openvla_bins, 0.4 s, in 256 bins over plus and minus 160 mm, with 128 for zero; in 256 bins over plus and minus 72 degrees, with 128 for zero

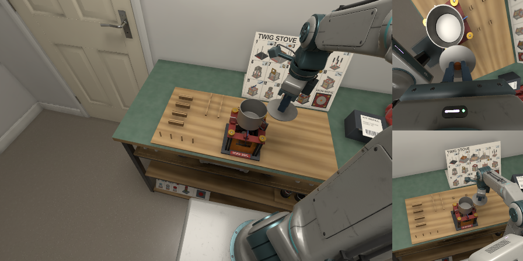R 271 -77 592, 0 58 81, 63 -64 45, 16. Camera 709, 0 -58 -81

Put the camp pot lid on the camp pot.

76 112 144 128 128 128 24
